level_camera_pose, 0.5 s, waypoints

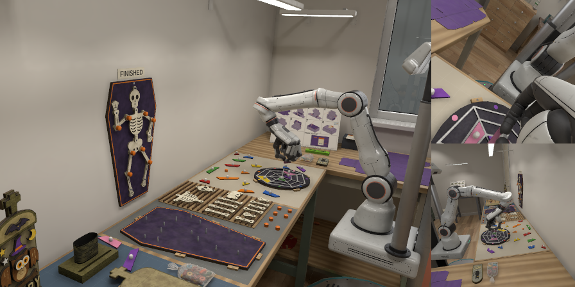R 370 561 1669, 0 100 1, 88 0 -48, 0, tips 24 52 154, 26 80 156, 9 63 90, -14 61 80, -31 59 73. Base. Camera 641, 1 28 96, 100 -5 0
R593640667500600501588500452000t500500500i500500500m500500500r500500500l500500500 B500500500

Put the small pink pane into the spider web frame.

R593645667500600501588500452000t501504499i501497499l500499501
